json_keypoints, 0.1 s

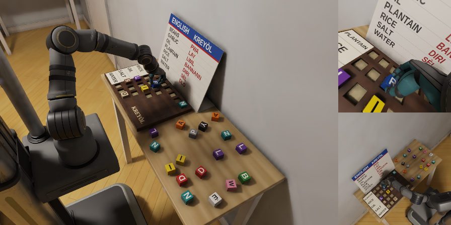R 484 233 50, -20 21 -96, 98 2 -20, 26, tips 12 21 105, 18 59 105, 3 60 105. Base. Camera 102 -632 755, 34 64 -69, 88 -47 0
{"arm": {"points": [508.1, 207.7, 164.5, 462.0, 232.8, 54.2, 506.9, 233.6, 45.1], "thumb": [12.2, 20.9, 104.6], "index": [17.7, 59.0, 105.2], "middle": [3.2, 59.6, 105.0]}, "base": [0.0, 0.0, 0.000]}

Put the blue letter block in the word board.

{"arm": {"points": [510.7, 205.9, 162.6, 471.9, 231.2, 50.8, 502.6, 231.7, 44.6], "thumb": [13.3, 30.9, 102.5], "index": [17.9, 52.7, 104.2], "middle": [3.3, 56.2, 104.1]}, "base": [0.0, -0.1, 0.000]}
